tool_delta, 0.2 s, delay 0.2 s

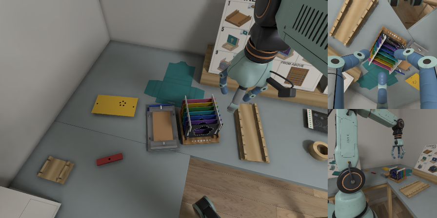R 192 390 296, 0 100 1, -100 0 -8, 50, tips 0 -33 147, 28 16 147, -29 16 147. Base. Camera 638, 0 83 56, 100 0 0

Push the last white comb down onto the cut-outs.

done
